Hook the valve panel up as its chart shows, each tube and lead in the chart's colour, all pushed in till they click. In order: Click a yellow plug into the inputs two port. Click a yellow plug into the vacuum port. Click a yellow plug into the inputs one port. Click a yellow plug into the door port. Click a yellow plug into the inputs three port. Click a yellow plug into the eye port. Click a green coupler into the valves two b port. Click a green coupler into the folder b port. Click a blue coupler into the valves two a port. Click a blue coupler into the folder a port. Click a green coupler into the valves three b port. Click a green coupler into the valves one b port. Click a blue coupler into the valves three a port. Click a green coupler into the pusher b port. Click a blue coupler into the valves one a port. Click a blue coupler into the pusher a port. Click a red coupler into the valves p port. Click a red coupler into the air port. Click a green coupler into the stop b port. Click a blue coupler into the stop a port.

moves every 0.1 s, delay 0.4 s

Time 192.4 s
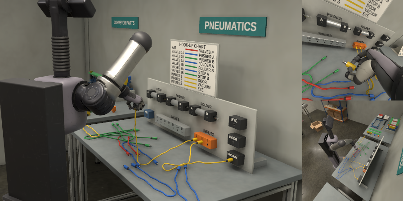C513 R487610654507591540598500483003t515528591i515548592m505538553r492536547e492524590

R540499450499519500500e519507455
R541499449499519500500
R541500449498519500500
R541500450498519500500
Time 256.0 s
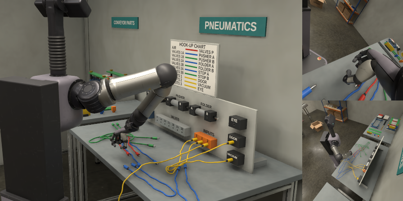C513 R463646622487598484421499562017t514519590i514560591m505537562r492534556e513552570

hold
hold
R499500501
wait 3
R499500500
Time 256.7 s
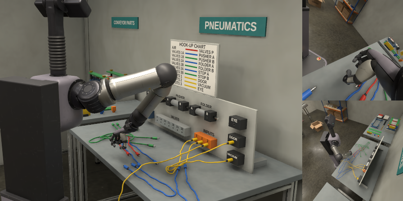C513 R463646622487598484422499562017t514519590i514560591m505537562r492534556e513552570

B496493500
B490482500
B483469500
B477458499
B472450499
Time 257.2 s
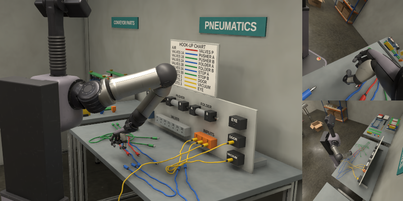C513 R463646623487598484422500562017t514519590i514560591m505537562r492534556e513553569

B469446499
B469446499
B471449499
B475455500
